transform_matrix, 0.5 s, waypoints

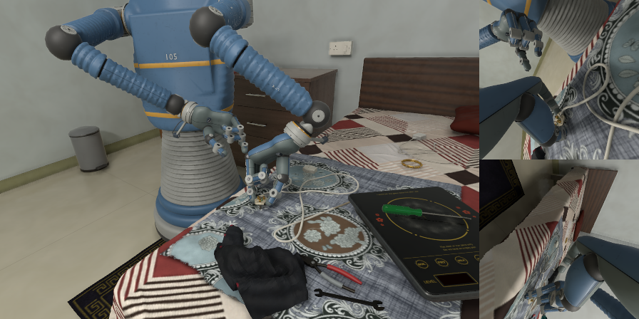R 426 321 131, 73 56 -40, -64 76 -11, 37, tips 27 31 198, 27 118 200, 11 70 120, -19 65 106. L 582 445 28, 51 -14 -85, 37 93 7, 17, tips 27 -46 197, 27 -109 200, 11 -69 103, -19 -66 91. Camera 1341 551 518, -89 -20 -41, -19 98 -6
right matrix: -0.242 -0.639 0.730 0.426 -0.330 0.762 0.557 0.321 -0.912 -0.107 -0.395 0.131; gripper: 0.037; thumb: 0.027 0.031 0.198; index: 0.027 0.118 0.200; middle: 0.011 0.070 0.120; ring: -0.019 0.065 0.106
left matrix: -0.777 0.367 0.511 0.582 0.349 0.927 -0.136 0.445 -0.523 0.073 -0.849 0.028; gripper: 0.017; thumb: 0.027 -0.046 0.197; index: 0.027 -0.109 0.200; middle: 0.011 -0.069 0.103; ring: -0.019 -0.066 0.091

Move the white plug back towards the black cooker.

right thumb: 0.026 0.031 0.198; index: 0.026 0.118 0.200; middle: 0.011 0.071 0.120; ring: -0.019 0.064 0.107
left matrix: -0.792 0.325 0.517 0.578 0.316 0.942 -0.110 0.460 -0.523 0.076 -0.849 0.072; gripper: 0.004; thumb: 0.027 -0.049 0.197; index: 0.028 -0.105 0.199; middle: 0.011 -0.071 0.104; ring: -0.019 -0.068 0.092
